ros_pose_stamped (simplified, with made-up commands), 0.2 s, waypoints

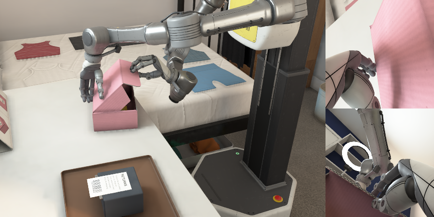R 573 -26 955, 98 -15 -16, 16 -2 99, 2, tips 17 41 134, 27 58 135, 7 61 135, -11 58 131. L 734 2 885, 2 52 -85, -27 82 50, 100, tips 9 6 134, 20 -113 134, 6 -108 136, -12 -109 132. Base. Camera 948 1263 1578, -31 -80 -51, -94 35 1
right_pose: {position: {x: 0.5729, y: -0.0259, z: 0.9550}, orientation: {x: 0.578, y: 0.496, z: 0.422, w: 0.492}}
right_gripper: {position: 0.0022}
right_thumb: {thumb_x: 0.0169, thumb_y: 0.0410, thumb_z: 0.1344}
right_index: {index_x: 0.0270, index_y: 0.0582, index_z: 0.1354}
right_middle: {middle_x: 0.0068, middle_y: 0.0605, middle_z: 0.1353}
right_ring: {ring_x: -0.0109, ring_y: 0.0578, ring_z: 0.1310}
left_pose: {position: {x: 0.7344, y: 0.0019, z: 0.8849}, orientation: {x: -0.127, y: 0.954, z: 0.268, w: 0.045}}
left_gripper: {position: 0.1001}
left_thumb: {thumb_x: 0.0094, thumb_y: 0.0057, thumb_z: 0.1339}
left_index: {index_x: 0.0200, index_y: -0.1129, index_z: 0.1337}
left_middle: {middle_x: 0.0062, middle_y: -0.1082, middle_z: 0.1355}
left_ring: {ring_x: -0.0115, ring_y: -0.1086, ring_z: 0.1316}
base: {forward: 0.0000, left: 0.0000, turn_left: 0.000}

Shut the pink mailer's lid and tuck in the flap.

right_pose: {position: {x: 0.5774, y: -0.0224, z: 0.9393}, orientation: {x: 0.593, y: 0.510, z: 0.406, w: 0.474}}
right_gripper: {position: 0.0000}
right_thumb: {thumb_x: 0.0173, thumb_y: 0.0438, thumb_z: 0.1328}
right_index: {index_x: 0.0282, index_y: 0.0592, index_z: 0.1354}
right_middle: {middle_x: 0.0071, middle_y: 0.0593, middle_z: 0.1362}
right_ring: {ring_x: -0.0109, ring_y: 0.0592, ring_z: 0.1313}
left_pose: {position: {x: 0.7320, y: 0.0002, z: 0.8833}, orientation: {x: -0.116, y: 0.956, z: 0.267, w: 0.041}}
left_gripper: {position: 0.0952}
left_thumb: {thumb_x: 0.0097, thumb_y: 0.0059, thumb_z: 0.1339}
left_index: {index_x: 0.0285, index_y: -0.1027, index_z: 0.1367}
left_middle: {middle_x: 0.0065, middle_y: -0.1075, middle_z: 0.1356}
left_ring: {ring_x: -0.0115, ring_y: -0.1084, ring_z: 0.1316}
base: {forward: 0.0000, left: -0.0001, turn_left: 0.000}
